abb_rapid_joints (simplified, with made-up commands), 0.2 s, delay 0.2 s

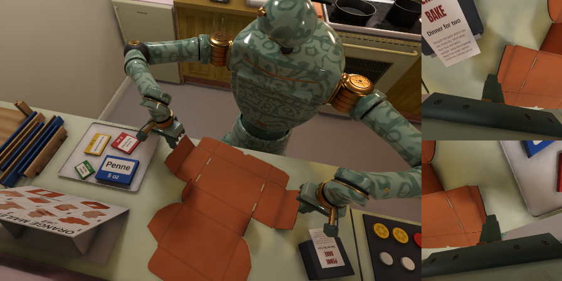R joints 113 56 -84 113 133 -110 93, 533 -230 67, -2 13 -99, 0 -99 -13, 0. L joints 112 58 -82 114 133 -111 92, 530 246 67, -1 -12 -99, 1 -99 12, 0. Torso joints 98. Base. Camera 852 74 711, -52 -25 -82, -48 88 4
T_ROB_R: MoveAbsJ [113.2,55.8,-83.7,113.0,133.1,-109.6,93.0], v10, fine, tool0;
T_ROB_R: g_MoveTo 0.0;
T_ROB_L: MoveAbsJ [112.1,58.2,-82.2,113.8,133.0,-111.0,92.5], v10, fine, tool0;
T_ROB_L: g_MoveTo 0.0;
Set_torso [98.2];
Set_base [0.0,0.0,0.0];

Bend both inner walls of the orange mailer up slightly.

T_ROB_R: MoveAbsJ [111.0,58.6,-85.4,113.6,128.7,-111.0,91.1], v100, fine, tool0;
T_ROB_L: MoveAbsJ [110.1,60.4,-84.2,113.8,129.1,-113.1,91.0], v100, fine, tool0;
Set_base [-0.1,0.1,0.0];
